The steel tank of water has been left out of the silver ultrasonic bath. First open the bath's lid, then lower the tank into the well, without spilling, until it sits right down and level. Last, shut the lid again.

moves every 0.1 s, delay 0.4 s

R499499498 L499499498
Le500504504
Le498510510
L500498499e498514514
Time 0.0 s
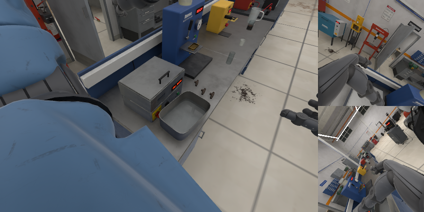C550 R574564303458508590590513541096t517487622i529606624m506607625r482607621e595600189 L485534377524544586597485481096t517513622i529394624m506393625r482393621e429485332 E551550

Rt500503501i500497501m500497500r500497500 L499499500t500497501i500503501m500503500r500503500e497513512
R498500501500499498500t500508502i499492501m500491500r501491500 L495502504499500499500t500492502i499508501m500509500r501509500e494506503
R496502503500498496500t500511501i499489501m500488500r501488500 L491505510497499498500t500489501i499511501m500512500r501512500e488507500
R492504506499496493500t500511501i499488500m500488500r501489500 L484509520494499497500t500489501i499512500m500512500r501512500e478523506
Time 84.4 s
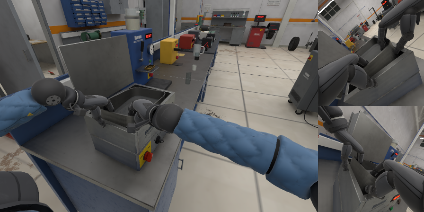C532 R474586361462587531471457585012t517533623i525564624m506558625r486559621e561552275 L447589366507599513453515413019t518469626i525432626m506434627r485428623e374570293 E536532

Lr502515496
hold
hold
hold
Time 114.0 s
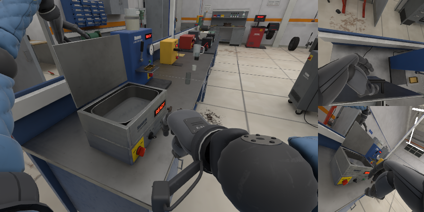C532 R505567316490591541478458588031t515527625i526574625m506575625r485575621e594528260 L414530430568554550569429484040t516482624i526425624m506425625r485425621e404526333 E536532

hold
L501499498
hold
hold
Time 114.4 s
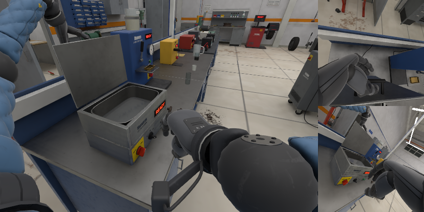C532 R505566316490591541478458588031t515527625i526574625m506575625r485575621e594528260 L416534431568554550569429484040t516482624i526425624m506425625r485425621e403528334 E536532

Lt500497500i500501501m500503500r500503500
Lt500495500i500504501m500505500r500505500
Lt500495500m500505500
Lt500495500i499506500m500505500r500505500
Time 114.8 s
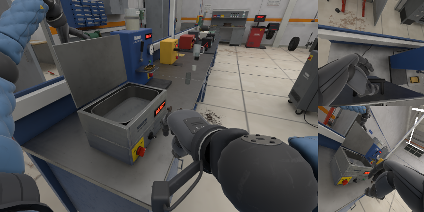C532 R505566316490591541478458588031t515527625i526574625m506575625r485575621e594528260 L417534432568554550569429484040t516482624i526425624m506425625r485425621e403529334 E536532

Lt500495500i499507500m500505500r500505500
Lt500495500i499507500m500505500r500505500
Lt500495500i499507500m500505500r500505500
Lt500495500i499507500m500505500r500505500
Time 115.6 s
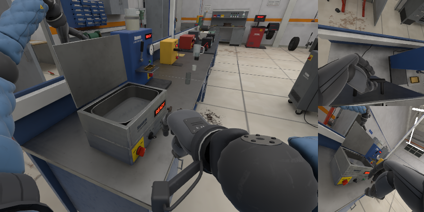C532 R505567316490591541478458588031t515527625i526574625m506575625r485575621e593528260 L417534432568554550569429484018t517472624i525437625m506437625r486436621e403529334 E536532

Lm500506500r500505500
Lt501494499i500503499m500501499r501508500
Lt502484496i499508497m500502498
Lt503474491i499513494m500505496
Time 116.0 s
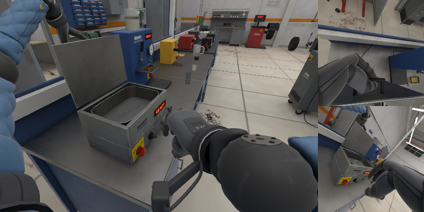C532 R505567316490591541478458588031t515527625i526574625m506575625r485575621e594528260 L417534432568554550569429484011t517472624i524446625m506444625r486442621e403529334 E536532

Lt503472489i499516493m500508496
Li499516492r500501500
Lt504470488i498519491m500510495r500502500
Lt504470487i498520490
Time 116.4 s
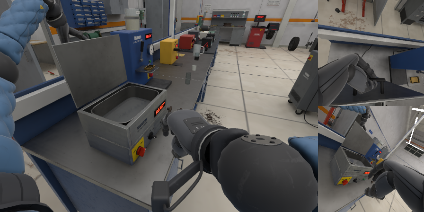C532 R505567316490591541478458588031t515527625i526574625m506575625r485575621e593528260 L417534432568554550569429484005t517469623i524448624m506446624r487450621e403529334 E536532

hold
hold
hold
hold
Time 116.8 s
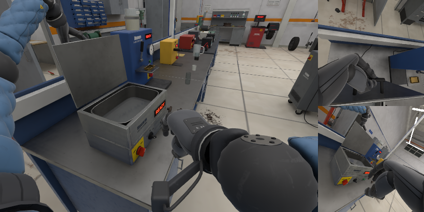C532 R505567316490591541478458588031t515527625i526574625m506575625r485575621e593528260 L417534432568554550569429484003t516467623i524449624m506446624r487452621e403529334 E536532

L501499497
L505498495500501501500
L510497493500501502500
L518496488501501504500
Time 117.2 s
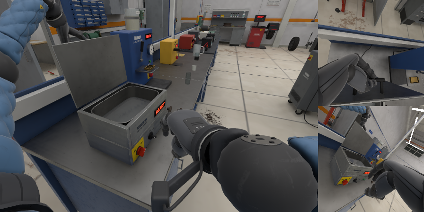C532 R505567316490591541478458588031t515527625i526574625m506575625r485575621e593528260 L417534432568554550568429484003t516467623i524449624m506446624r487453621e403529334 E536532

L527495484501502505500
L537497480501503507500
L544500476502504508500
L547505475502504508500e497502499
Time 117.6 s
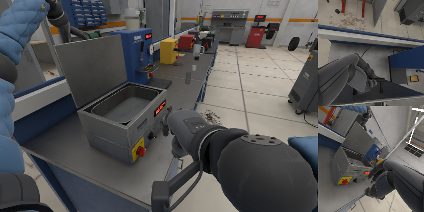C532 R505567316490591541478458588031t515527625i526574625m506575625r485575621e594528260 L420533430567555550570430483003t516467623i524449624m506446624r487453621e403529334 E536532

L547510475502504509500
L546516475502505509500t506469487i499516492m500511494
L545521476502505509500
L542526477502504508500
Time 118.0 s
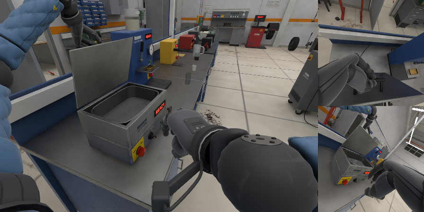C532 R505567316490591541478458588031t515527625i526574625m506575625r485575621e593528260 L436533422563560550576439478002t515467623i524451624m506446625r487453621e400532332 E536532

L540530478502504508500
L536535480502504509500i499513493m500512493r500505497
L533538482503504509500e509501506
L529541484503504508500e508504506
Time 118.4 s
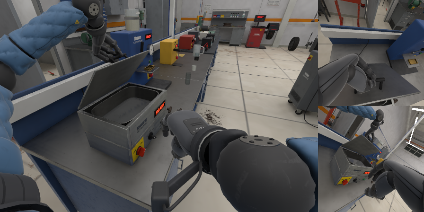C532 R505567317490591541478458588031t515527625i526574625m506575625r485575621e593528260 L456541413557566549582451471001t515468623i523453623m506446625r487453621e400533333 E536532

L524542486502504508500e511506508
L519539489502504507500i499515493m500516492r501507496
L514532491502503506500
L510526493501503505500
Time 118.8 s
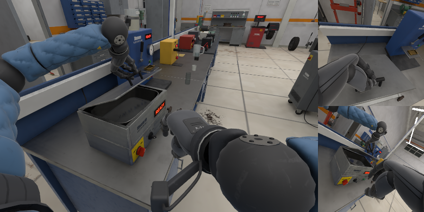C532 R505567317490591541478458588031t515527625i526574625m506575625r485575621e593528260 L471557405551570549586463464000t517465623i523453623m506445625r487452621e403534335 E536532

L507522494501503504500t504472488i499516492
L506515495500502503500
L505514495499501502500
Lt503470486m500513494r500505498
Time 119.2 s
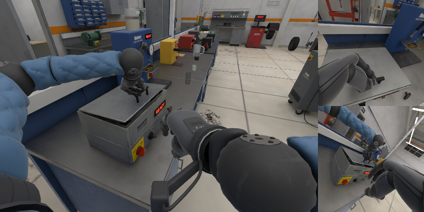C532 R505567316490591541478458588031t515527625i526574625m506575625r485575621e593528260 L478574401546573550587474459000t517464622i523454623m506445625r487451622e407537338 E536532

L505514496t503470486
L505514496496501502500
hold
Lt502477491i499513494m500510496r500504498
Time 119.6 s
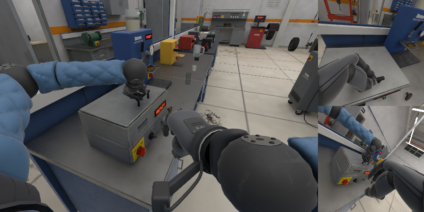C532 R506567317490591541478458588031t515527625i526574625m506575625r485575621e594528261 L479577402545572553587478457000t518464623i523454623m506446625r487452621e408539340 E536532

L504510497t501492497i500504498m500504498r500501499
L502505498t500501500i500499500m500500499r500499500
L501500499t500501500m500499500r500499500
L501496499t500501500i500496502m500498500r500498500
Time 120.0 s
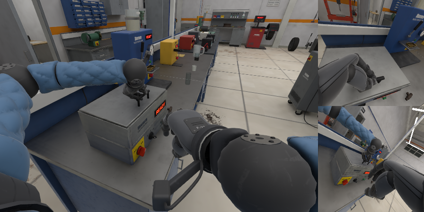C532 R506567317490591541478458588031t515527625i526574625m506575625r485575621e594528261 L479577402545572553587478457000t518463622i523453624m506445626r487452621e408539340 E536532

L501495499498501502500t500500499i500495501m500498500r500498500
L501495499497501503500t500504499i500495499m500494499r500497499
L501496499497501503500t500510500i502478499m500490499r498481500
L501496499497500503500t500515501i502474500m500488499r498479498
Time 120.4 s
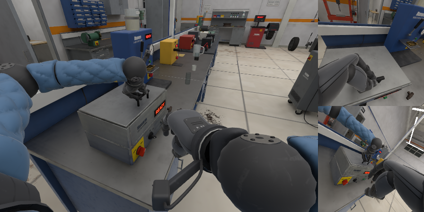C532 R505567317490591541478458588031t515527625i526574625m506575625r485575621e594528260 L479577401544574550587478457001t517467623i523455623m506443626r487450622e408539339 E536532

L501497499497500504500t500517501i502476501m500484499r498475498
L501498499497501504500t499511501i501487501m500489500r499487499
L501498499497501503500t499505500r500495500
L500498499497500503500t500499500i500498501
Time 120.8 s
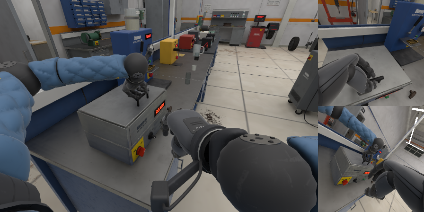C532 R505567316490591541478458588031t515527625i526574625m506575625r485575621e593528260 L479576401542578547588479456018t517473623i525441623m506435625r486438622e409538340 E536532

L501498499497500504500r500501501
L501498499497501503500t500499500
L501498499498501502500
L500498498
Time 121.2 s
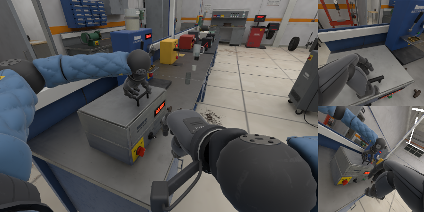C532 R505567316490591541478458588031t515527625i526574625m506575625r485575621e593528260 L479576402538582542588482457047t517486623i526422624m506423625r485421620e412536341 E536532

hold
hold
L500500499500500501500
L500501499499500502500
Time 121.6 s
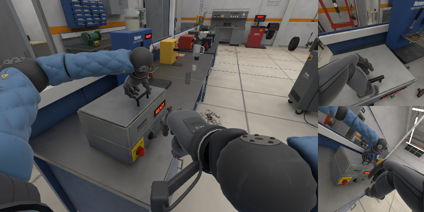C532 R505567316490591541478458588031t515527625i526574625m506575625r485575621e593528260 L479576402535585539589484456046t517484623i526422625m506423625r485422621e414535341 E536532

L501503500497501503500
L501505500496501504500
L499506501496501505500
L497505501496501504500
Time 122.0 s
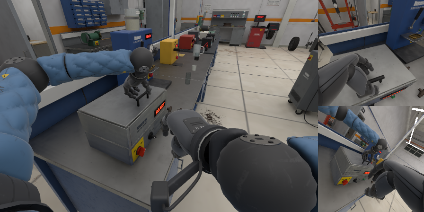C532 R505567316490591541478458588031t515527625i526574625m506575625r485575621e593528260 L479576402534586539589485456046t517484623i526422625m506423625r485422621e414535342 E536532

L495502501498500502500
L493500502e499497499
L492499502
L493498502
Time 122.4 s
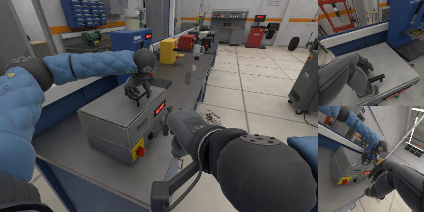C532 R505567316490591541478458588031t515527625i526574625m506575625r485575621e593528260 L479579403529590533589487456046t517484623i526422625m506422625r485422621e416535343 E536532

L492498502
L490498502
L488498503t501494500
L485498504500499501500t501490500
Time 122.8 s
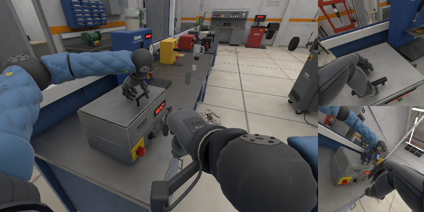C532 R505566316490591541478458588031t515527625i526574625m506575625r485575621e593528260 L476580404528590532589488456047t517486623i526422625m506422625r485422621e416535342 E536532

L482498506t501485500
L480499506500498500500t501481500
L479499506t501477500
L477500507t501473499
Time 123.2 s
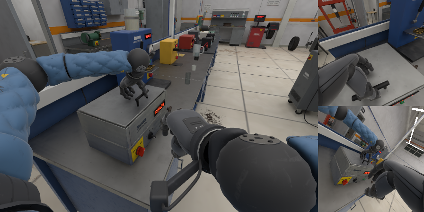C532 R505566316489591541478458588031t515527625i526574625m506575625r485575621e592528260 L472580405528591532589488456058t516496623i526422625m506423625r485422621e413535341 E536532

L476500508500498500500t502470498
L476500508t502467498
L476500508500497500500t502465497
L475500508t502463496
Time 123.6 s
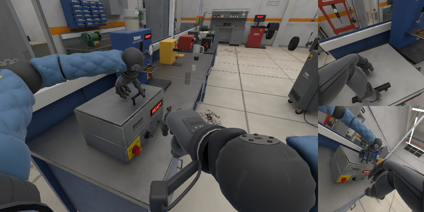C532 R505566317489591541478458588031t515527625i526574625m506575625r485575621e592528261 L467579408528591532589488456061t516500623i526422625m506422625r485422621e409536340 E536532

L475501508t502462495
L474501508500497501500t503463494
L474501507t503464493
L474501507t503465492
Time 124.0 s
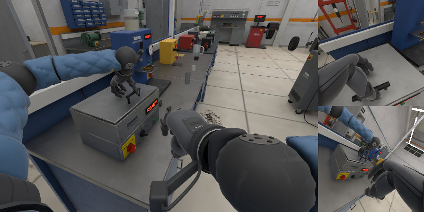C532 R505566317489591541478458588031t515527625i526574625m506575625r485575621e592528261 L461579410528591532589488457057t516496624i526422625m506422625r485422621e406537339 E536532

L474500507
L475500507500497500500
L476500507
L477501506
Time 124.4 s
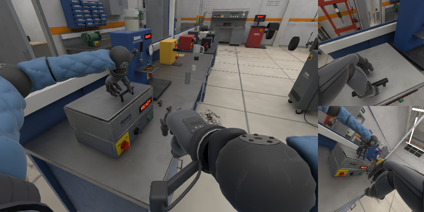C532 R505566316489591541478458588031t515527625i526574625m506575625r485575621e592528261 L455579413527591532590488458046t517485624i526422625m506422625r485422621e404538337 E536532

L480501504t502474494
L484500503
Lt501477495
L491500502t501480496
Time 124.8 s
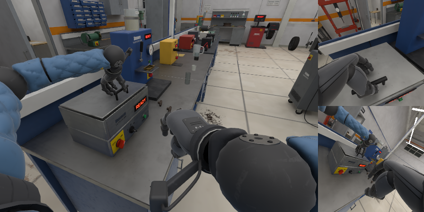C532 R505566316489591541478458588031t515527625i526574625m506575625r485575621e592528261 L449579415527591532590488459042t517481623i526422625m506422625r485422621e401539336 E536532

Lt501486497
Lt501491498
Lt501495499
L497498499t501498499
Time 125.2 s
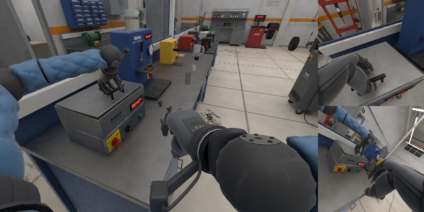C532 R505566316490591541478458588031t515527625i526574625m506575625r485575621e593528260 L446579416527591533591488460033t517472622i526422625m506422625r485422621e400540335 E536532

Lt501501500
L498498498501499500500t501503500
Lt501504500
Lt501505500
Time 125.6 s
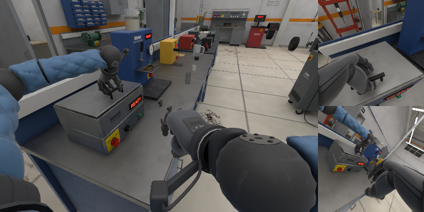C532 R505566317490591541478458588031t515527625i526574625m506575625r485575621e593528260 L446580416526591533591488460031t517470622i526422625m506422625r485422621e400540335 E536532

Lt501505500
Lt500507501i500499500m500498500r500499500
L502498498t499513501i501493500m500493500r499493500
L504498497t499515501i501490500m500489500r499489500
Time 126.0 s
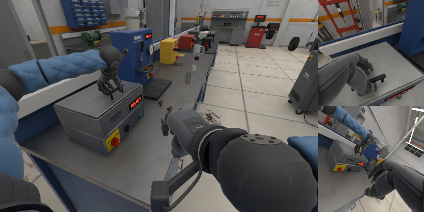C532 R505566316490591541478458588031t515527625i526574625m506575625r485575621e593528260 L445580416526591533591488461037t517476623i526422625m506422625r485422621e401540334 E536532

L506498495t499512500
L507498494
L507496494
L506492494
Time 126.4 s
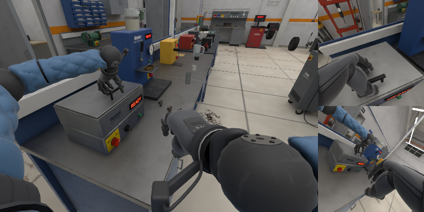C532 R505566316490591541478458588031t515527625i526574625m506575625r485575621e593528260 L446580416526591534591488461052t517486624i527418625m506418625r484418621e401540335 E536532

L503483493
L500476491
L497471487500499500500
L496469481501497499500e495491495
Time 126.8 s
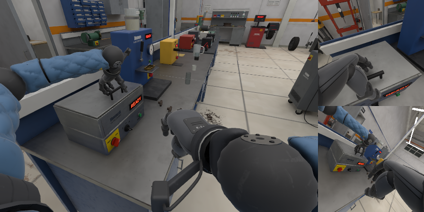C532 R505566316490591541478458588031t515527625i526574625m506575625r485575621e593528260 L448579414526591534591488461067t516495623i527412625m506411625r484411621e401540335 E536532

L496468472502495498500
L495468464503493497500
L494470460503491497500
L494473462503492497500
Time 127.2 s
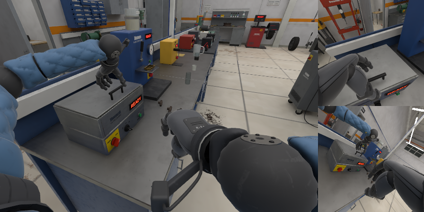C532 R505566316490591541478458588031t515527625i526574625m506575625r485575621e593528260 L448569410526590534592488462067t516495623i527412625m506411625r484411621e401538334 E536532

L496480472502494498500e494492493
L498486481501496498500e495485492
L499488484501496498500e496483492
L499490486501497499500e496487493
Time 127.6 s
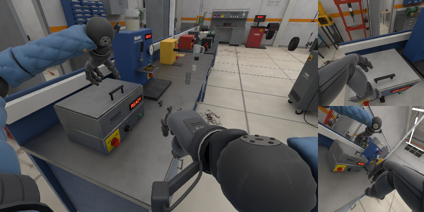C532 R505567316490591541478458588031t515527625i526574625m506575625r485575621e593528260 L446556396526587541595485472067t516495623i527412625m506411625r484411621e396537331 E536532

L498491489501498500500e498489495
L499495493e499494497
hold
hold
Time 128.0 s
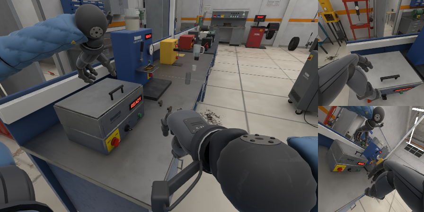C532 R505567317490591541478458588031t515527625i526574625m506575625r485575621e593528260 L444550388525585545596483478067t516495623i527412625m506411625r484411621e393532327 E536532

hold
L500498498
hold
hold
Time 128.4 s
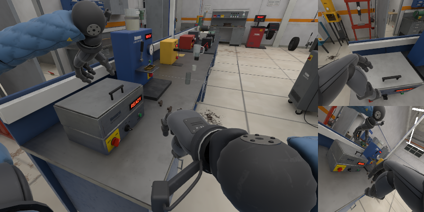C532 R505567317490591541478458588031t515527625i526574625m506575625r485575621e593528260 L444549386525585546596483479067t516495623i527412625m506411625r484411621e392529325 E536532

hold
hold
hold
L500498498
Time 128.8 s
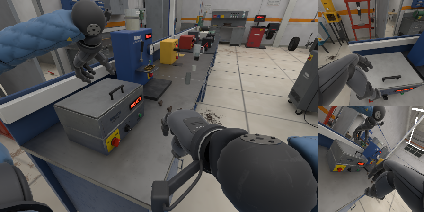C532 R505566317490591541478458588031t515527625i526574625m506575625r485575621e593528260 L444549386525585546596483479067t516495623i527412625m506411625r484411621e392529325 E536532

hold
hold
hold
hold
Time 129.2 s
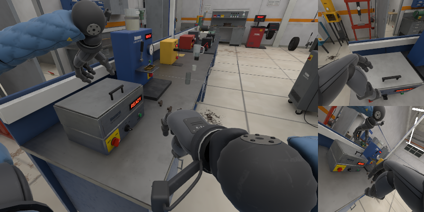C532 R505567317490591541478458588031t515527625i526574625m506575625r485575621e593528260 L444549386525585546596483479067t516495623i527412625m506411625r484411621e392529325 E536532

hold
hold
hold
hold
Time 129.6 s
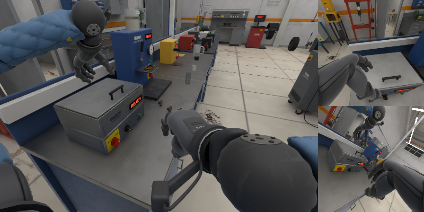C532 R505567317490591541478458588031t515527625i526574625m506575625r485575621e593528260 L444549386525585546596483479067t516495623i527412625m506411625r484411621e392529325 E536532

done
